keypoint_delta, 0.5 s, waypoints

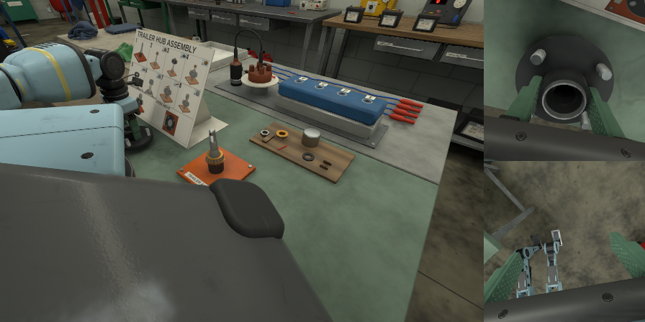R 401 123 -237, 0 100 0, 39 0 -92, 110. L -352 394 578, -1 100 0, 80 1 -60, 56. Base. Head 67 42. Camera 438, 0 67 74, 100 0 0

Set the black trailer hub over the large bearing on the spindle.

L546421479492499503509500492
